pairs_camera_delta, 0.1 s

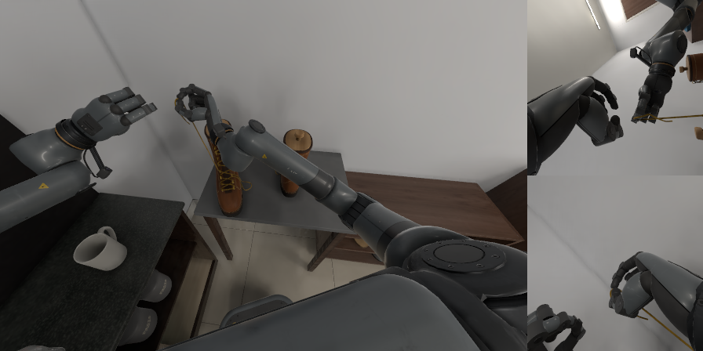R -227 -202 465, -97 -24 -4, 22 -92 33, 0, tips 17 39 108, 24 52 110, 6 45 65, -13 42 58. L -268 -165 414, 49 -64 59, -73 7 68, 3, tips 18 -32 108, 25 -60 109, 6 -44 75, -13 -40 67. Base. Camera 631, 0 -65 -76

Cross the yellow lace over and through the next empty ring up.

R: position x=+0 y=-33 z=-39 rotation rx=+7.0 ry=-0.9 rz=-5.8 thumb thumb_x=+1 thumb_y=+6 thumb_z=-3 index index_x=+0 index_y=-6 index_z=-3 middle middle_x=+0 middle_y=+0 middle_z=+0 ring ring_x=+0 ring_y=-1 ring_z=+1 | L: position x=+0 y=+9 z=+7 rotation rx=-8.0 ry=-3.4 rz=+2.9 grip=-1 thumb thumb_x=+0 thumb_y=+0 thumb_z=+0 index index_x=+0 index_y=-1 index_z=+0 middle middle_x=+0 middle_y=+0 middle_z=+0 ring ring_x=+0 ring_y=-1 ring_z=+0 | base forward=+0 left=+0 turn_left=+0.0
